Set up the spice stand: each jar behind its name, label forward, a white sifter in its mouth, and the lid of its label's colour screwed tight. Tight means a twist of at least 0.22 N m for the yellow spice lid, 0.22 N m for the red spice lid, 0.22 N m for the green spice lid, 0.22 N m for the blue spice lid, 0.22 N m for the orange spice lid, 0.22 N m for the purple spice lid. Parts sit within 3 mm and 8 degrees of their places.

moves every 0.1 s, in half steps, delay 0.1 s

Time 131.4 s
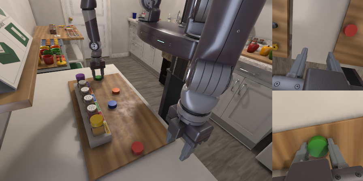C534 R447616456500600501588499547046e449488456 L538582306500600500453500588047e544456322

hold
R500488500
R501472494498494500500
R506438475498474500500
R509408451500450500500
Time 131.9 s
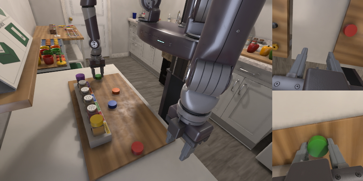C534 R447609453500600500584500554046e450481454 L538582306501600500453500588047e544456322

R511396423500422500500
R514398403500402498500
R517422397502394498500e549432424 Le500500498
R518452400500388498500e543462427
R517478409498386498500e531486436
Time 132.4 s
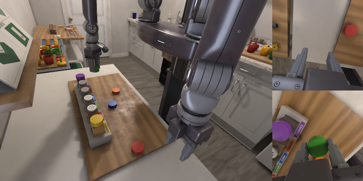C534 R450586429500600501511499599046e463460435 L539582306500600500453500588047e543456321

R512494419498388500500e524502445
R508500430498388500500e521508452
R509498439500388500500e518508460
R510498445500388500500e517508466
R507498449498388500500e516508472
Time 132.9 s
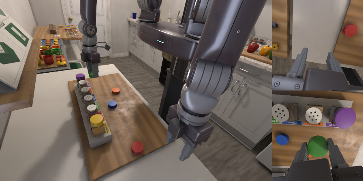C534 R453586410500600501418500557046e469461423 L539582306500600500453500588047e543456321

R507498450498390500500
R507498450500388500500
R507498450500388500500
R507500450500388500500
R507500450498388500500
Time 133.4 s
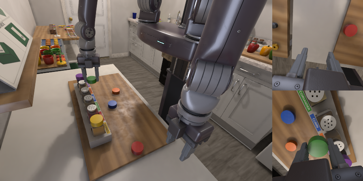C534 R455586394500600501415501447046e473464415 L539582306500600500453500588047e544456322

R507498449498388500500
R507498450500388500500
R507498450500388500500
R507496449498388500500
R507498450498388500500
